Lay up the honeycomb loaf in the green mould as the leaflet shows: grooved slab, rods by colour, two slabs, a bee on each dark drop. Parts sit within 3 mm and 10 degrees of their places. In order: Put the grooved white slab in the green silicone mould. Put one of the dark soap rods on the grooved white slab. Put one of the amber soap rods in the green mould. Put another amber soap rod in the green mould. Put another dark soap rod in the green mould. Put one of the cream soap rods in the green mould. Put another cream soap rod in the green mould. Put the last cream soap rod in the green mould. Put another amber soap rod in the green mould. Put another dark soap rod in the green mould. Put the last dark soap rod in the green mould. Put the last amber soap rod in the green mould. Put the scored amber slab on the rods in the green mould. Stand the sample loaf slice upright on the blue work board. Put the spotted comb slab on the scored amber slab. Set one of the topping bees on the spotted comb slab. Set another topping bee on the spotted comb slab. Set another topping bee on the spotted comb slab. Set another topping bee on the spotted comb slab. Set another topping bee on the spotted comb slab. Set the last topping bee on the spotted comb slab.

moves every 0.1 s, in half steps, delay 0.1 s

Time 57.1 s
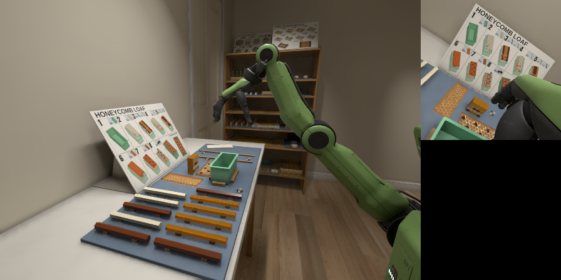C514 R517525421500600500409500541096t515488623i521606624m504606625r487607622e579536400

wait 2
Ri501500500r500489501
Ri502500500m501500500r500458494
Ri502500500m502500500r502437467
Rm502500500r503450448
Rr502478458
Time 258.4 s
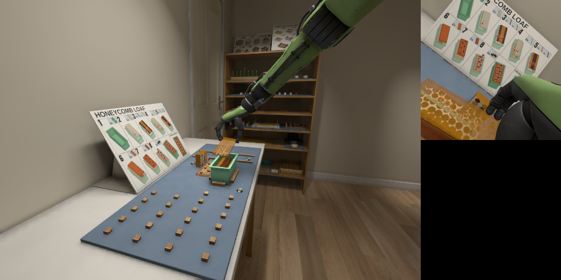C514 R517549446493599508405491531052t516513625i523580625m506580625r490544555e568464382

Rt500519497e500508500
hold
hold
hold
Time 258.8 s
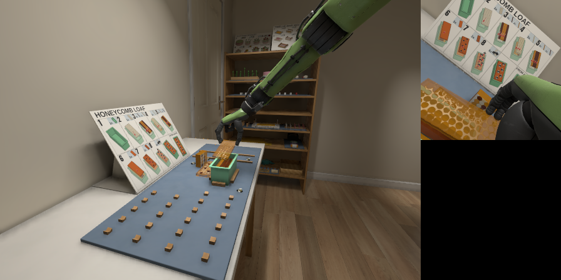C514 R517551447493599508405491531052t515513625i523580625m506580625r490544555e568466382

R500486500494500499500
R500472500488500499500
R500476502
R500490500
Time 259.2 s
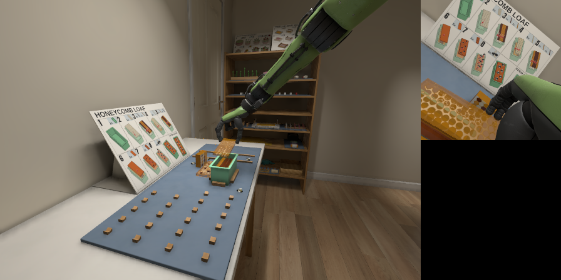C514 R517548446494600504405492531052t515513625i523580625m506580625r490544555e567464383

hold
hold
hold
R500508500t500518497i500491499m500492499e500510500
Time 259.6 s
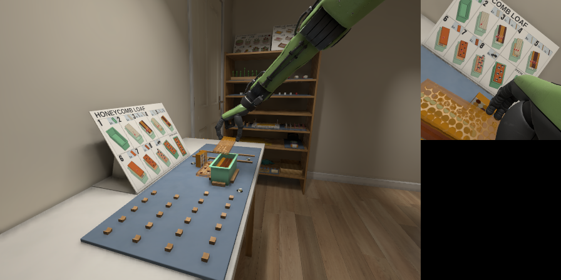C514 R517547447494600503405493531052t515513625i523580625m506580625r490544555e567464383

R500518498e500522500
R500522500e500526500
R500514500e500518500
hold
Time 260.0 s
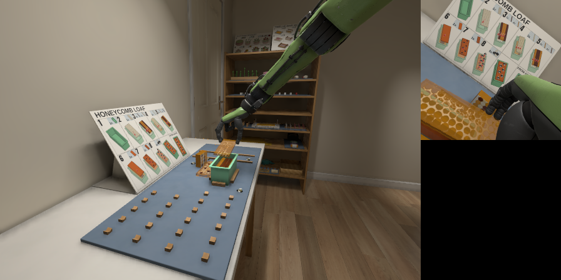C514 R517550446494600503405493531052t514513624i524580625m507580625r490544555e567467383

hold
R498506488498498504500
R497518479495496507500
R497524479497496508500
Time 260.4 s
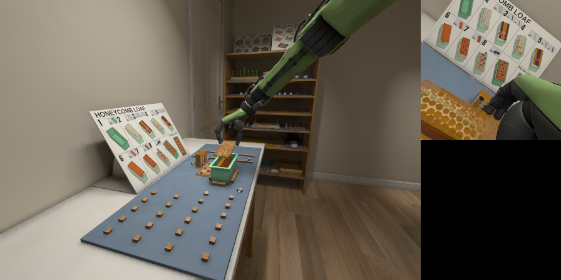C514 R517551446493600503405492531052t514513624i524580625m507580625r490544555e567468383

R494522483499496506500
R496516487
R501510494
R504506497500500500500
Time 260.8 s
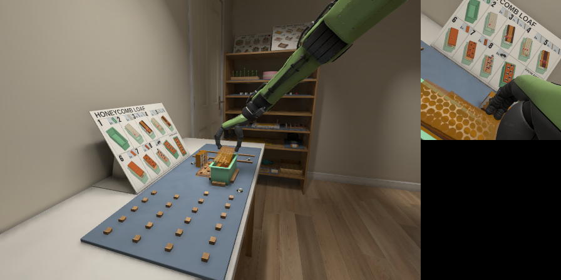C514 R516556442488599501405489529052t514513624i524580625m507580625r490544555e568472381

R506504499
R504502499
R504502497
R500502496
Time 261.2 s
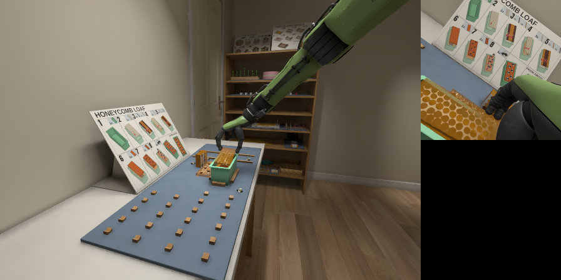C514 R517557442488599501405489529052t514513624i524580625m507580625r490544555e569473381

R499502496500500498500
R499502496500500496500
R499502496500500496500
R497504496500502496500
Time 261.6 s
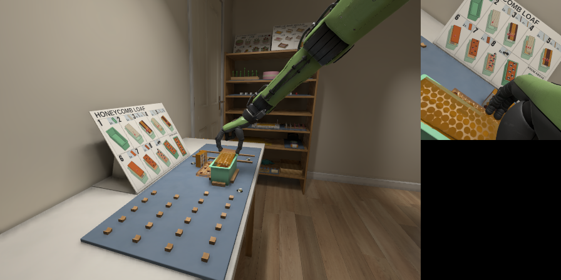C514 R517558441490599501405490529052t514513624i524580625m507580625r490544555e569472381

R495504495503502494500
R495502493503500494500
R495502493503500494500
Rt503518498m500491498
